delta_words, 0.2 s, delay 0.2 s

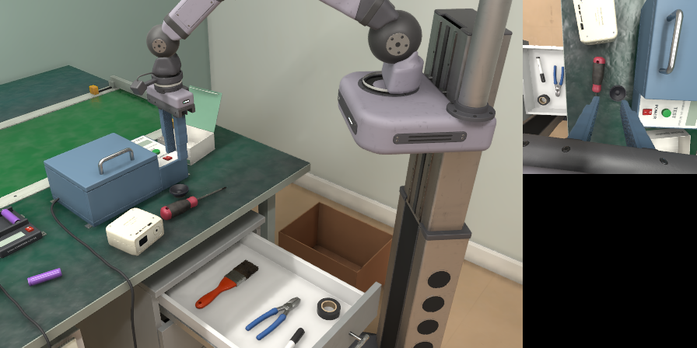R -210 605 1099, 2 100 1, -68 0 73, 40. Camera 1512, 0 52 85, 100 0 0

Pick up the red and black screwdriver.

R left 18 down 33 near 57 tipaway 7 ccw 1 tipright 7 open 30
